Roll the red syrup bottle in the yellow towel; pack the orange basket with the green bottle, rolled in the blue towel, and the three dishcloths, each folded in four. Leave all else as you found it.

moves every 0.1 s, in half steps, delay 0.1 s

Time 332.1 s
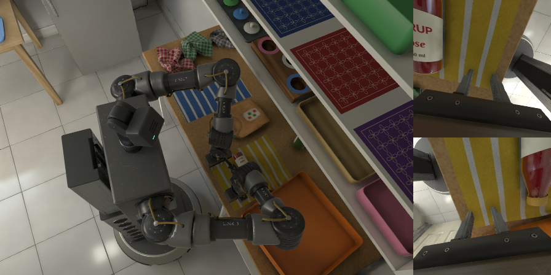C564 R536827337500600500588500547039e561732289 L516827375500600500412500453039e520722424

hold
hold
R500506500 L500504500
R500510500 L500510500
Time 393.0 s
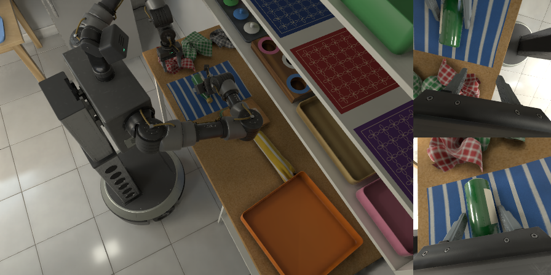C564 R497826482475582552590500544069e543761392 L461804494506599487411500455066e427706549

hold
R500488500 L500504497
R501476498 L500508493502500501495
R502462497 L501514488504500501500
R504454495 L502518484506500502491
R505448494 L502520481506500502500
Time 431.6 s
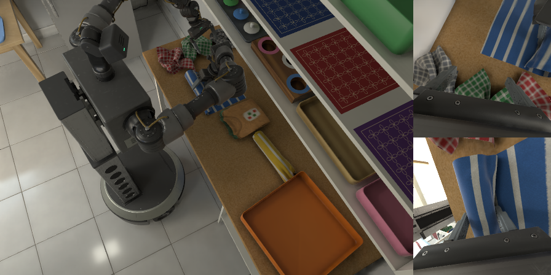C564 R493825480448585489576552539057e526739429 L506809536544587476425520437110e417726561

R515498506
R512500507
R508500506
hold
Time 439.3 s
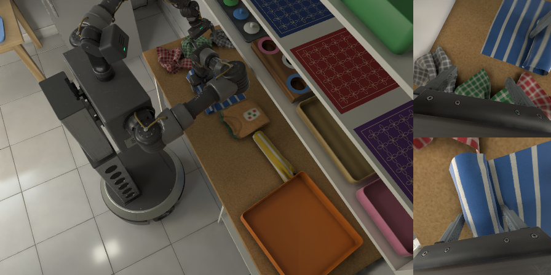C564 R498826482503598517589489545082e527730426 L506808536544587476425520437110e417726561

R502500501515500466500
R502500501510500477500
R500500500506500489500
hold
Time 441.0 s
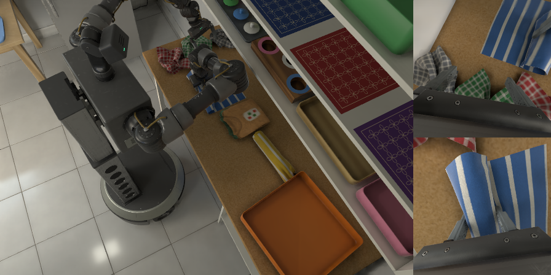C564 R499826483501599516589492545057e528731426 L506808536544587476425520437110e417726561

R506500505484500531500
R508500503484500531500
R508500503484500531500
R506500502484500531500
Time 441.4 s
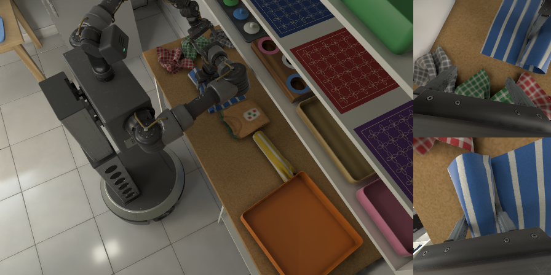C564 R500826484478598504588517545057e529734425 L506808536544587476425520437110e417726561

R506500502484500531500
R506500502484500531500
R506500502483500530500
R506500502483500530500
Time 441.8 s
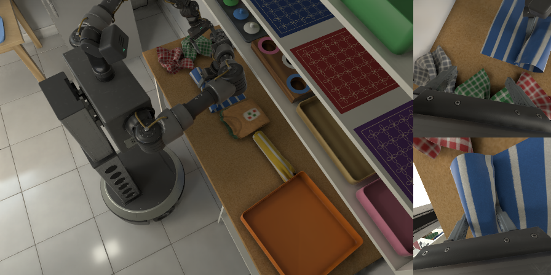C564 R502825484457590493581542542057e525738430 L506808536544587477425520437110e417726561

R505498504489500522500
hold
R500504500499500502500
R500504500
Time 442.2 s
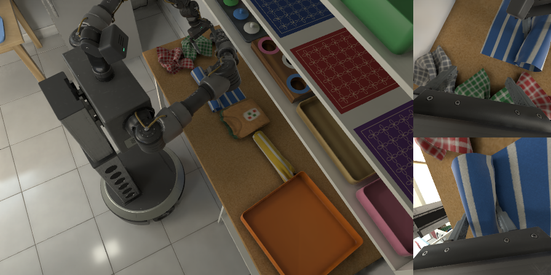C564 R502825484449585489577551539057e521739435 L506808536544587476425520437110e417726561

hold
R500502500500500500514
R500502500500500500507
R500500500502500497516
R502502501510500487500
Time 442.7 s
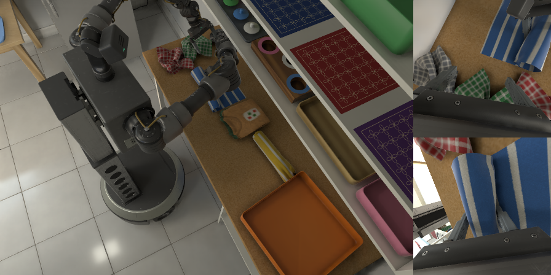C564 R502824484450586489577550539064e521739434 L506808536544587476425520437110e417726561

R503504502515500476517
R506504502518500469500
R506506502517500468500
R502502504517500468500
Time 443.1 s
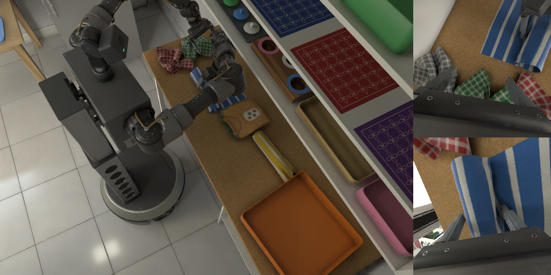C564 R503825485464593497584534543081e526737429 L506808536544587476425520437110e417726561

R500502503517500468500
R500500503517500468500e506476489
R503500500517500468500
R502500501517500468500
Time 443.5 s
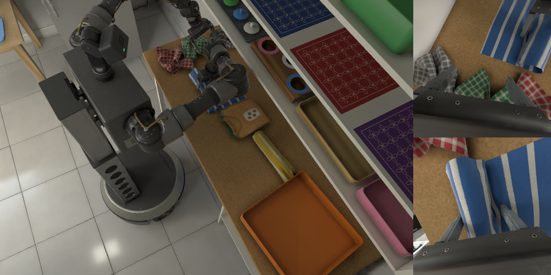C564 R503826485489599510589506546081e529733425 L506808536544587476425520437110e417726561

R502500501517500468500
R502500501517500468500
R503498500517500468490
R503500500517500468500
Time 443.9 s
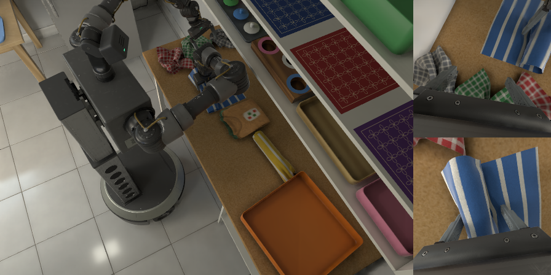C564 R503826485508598520588483545081e528731426 L506808536544587476425520437110e417726561

R502498501514500471500
hold
R500500500502500494500
hold
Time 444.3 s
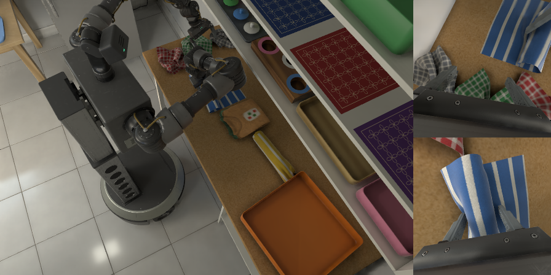C564 R504825486523593528584466543071e525730429 L506808536544587476425520437110e417726561

R500500500500500500473
hold
hold
hold
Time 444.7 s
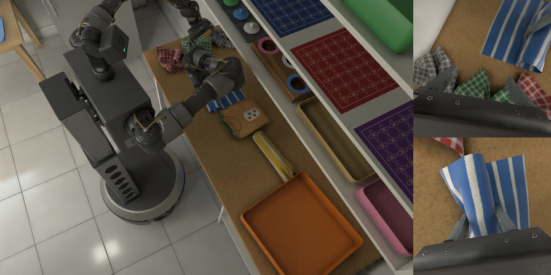C564 R504825486523593528584466543057e525730430 L506808536544587476425520437110e417726561

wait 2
R502500501499500504500
R504500501494500515500
R506500502487500528500
R508500503482500534500
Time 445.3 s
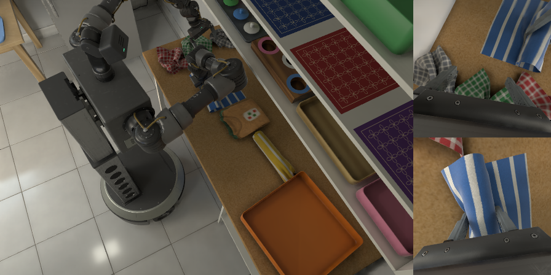C564 R504825486514596523587477544057e527731427 L506808536544587476425520437110e417726561

R508500503482500534500
R508500503483500532500e508510493
R505500504483500532500e503508500
R505500504483500532500
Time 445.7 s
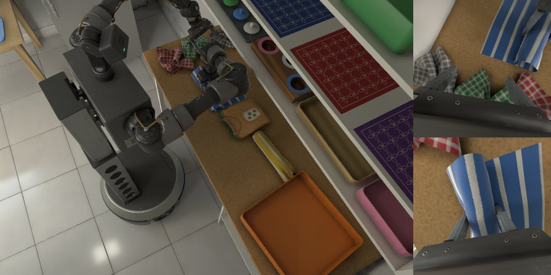C564 R506826487489599510589505546057e529733425 L506808536544587476425520437110e417725561

R506500502483500532500
R508500503483500532500
R508500503482500534500
R506500502482500534500
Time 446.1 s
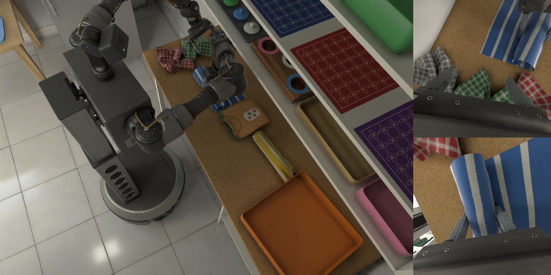C564 R507825487466594498584531544057e525737430 L506808536544587477425520437110e417726561

R506498502486500529500
R503498502492502517500
hold
hold
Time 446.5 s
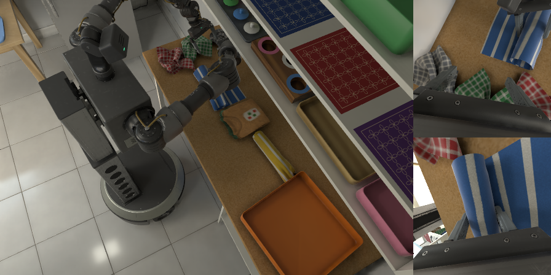C564 R508825488453588492579546540057e520739436 L506809536544587476425520437110e417726561

R500500500
hold
hold
R500498500500500500514
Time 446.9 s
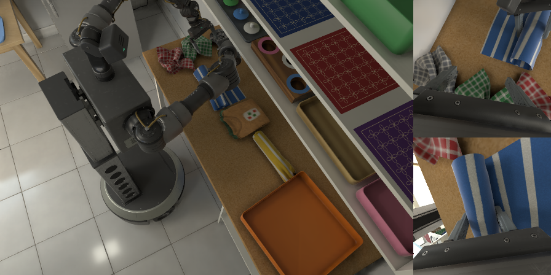C564 R508825487453588492579546540057e520740436 L506808536544587476425520437110e417726561

R500498500500500500490
R500498500501500498500
R502500501502500497487
R502502501505502496500
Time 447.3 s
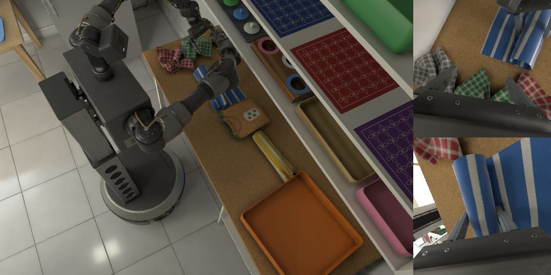C564 R508825488454588493580545541057e520739435 L506808536544587476425520437110e417726561

R500500500508502496500
R501498498508502496500
R503498500508502496509
R502496501511502496500
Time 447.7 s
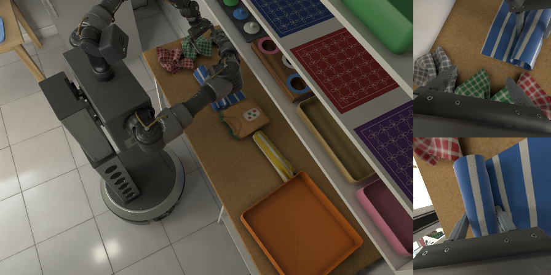C564 R508825488456590498581540542066e525739431 L506808536544587476425520437110e417726561

R500496500511502496507
R501496498511504496500
R503496500509504494500
R502496501511502496500
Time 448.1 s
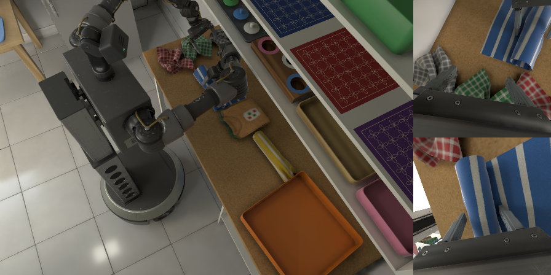C564 R508824488459591505583535543073e528739426 L506808536544587476425520437110e417726561

R499498502510502497500
R500498500511502498500
R500498500511502498500
R503498500511502498500
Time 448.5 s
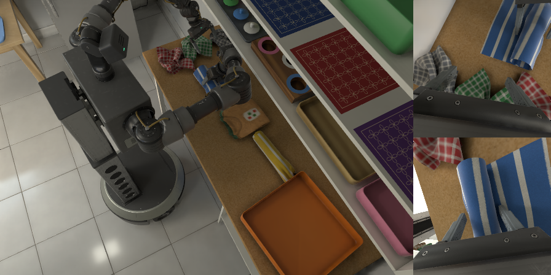C564 R508824488461591512585530544073e532740421 L506808536544587476425520437110e417726561

R500498500510502497503
R500498500511502496500
R500496500512502497500
R501496498511504498500
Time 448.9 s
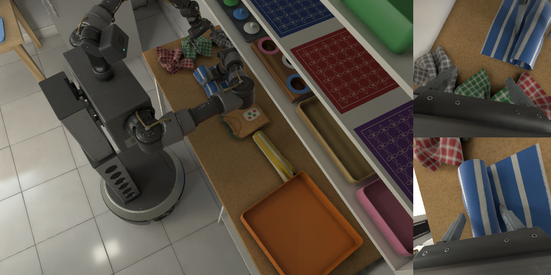C564 R508823488464591520586524545076e536741414 L506808536544587476425520437110e417726561

R501496498511504498500
R501498498511502498500
R500498500511502498500
R501498498510502497500
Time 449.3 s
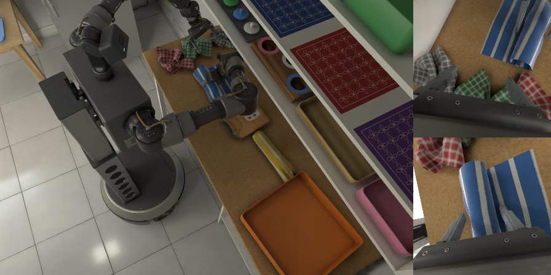C564 R509823488465590528587520545076e539742409 L506808536544587476425520437110e417726561

R500496497510502497500
R502494497511502498500
R504494495511502498500e512498474
R505494494511500498500
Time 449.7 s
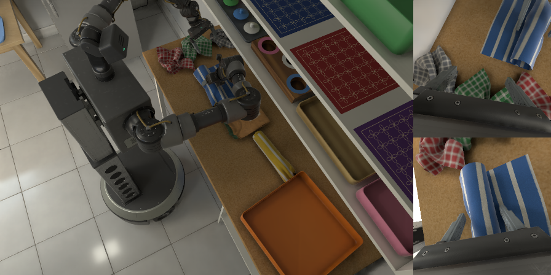C564 R509822487467588534588516545076e540743405 L506808536544587476425520437110e417726561

R504492491511500498497
R503490490511500498500
R504488491511502498500
R504488491511502498500
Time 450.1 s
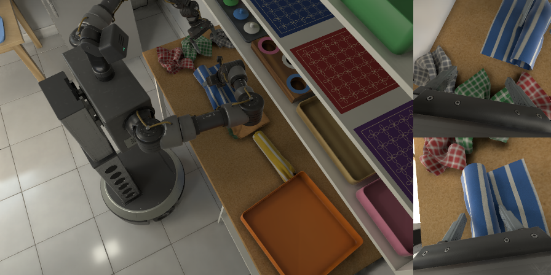C564 R510820486469585542588510546073e543743398 L506808536544587476425520437110e417726561

R504488491511500498500
R504486495511500498500
R501486498510500497489
R494486501508500496500
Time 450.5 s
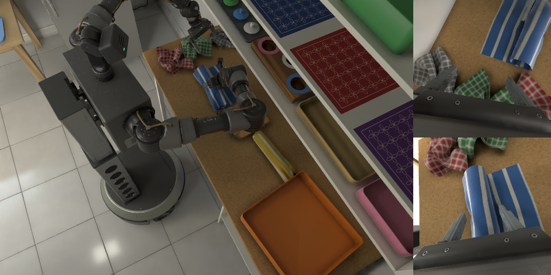C564 R511818484470583547589506546067e544744393 L506808536544587476425520437110e417726561

R486486502505500496491
R476484505502500497500
R469482504501500496490
R464482505501500496500
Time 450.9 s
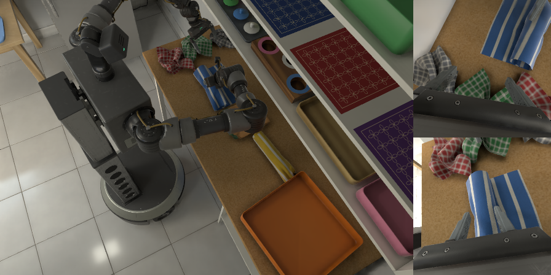C564 R507814485472582550589502546043e544743393 L506808536544587476425520437110e417726561

R465486504502500497492
R474496501502500497500
R482504497501500498495
R489512494
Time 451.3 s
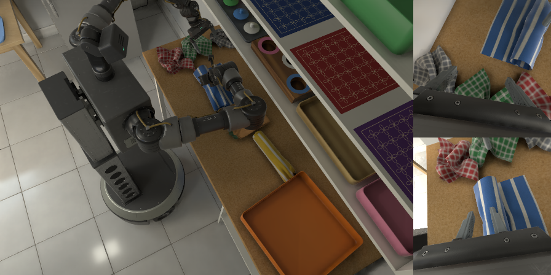C564 R501813486474582551589499546030e544742395 L506808536544587476425520437110e417726561

R495512496
R498510499
hold
hold
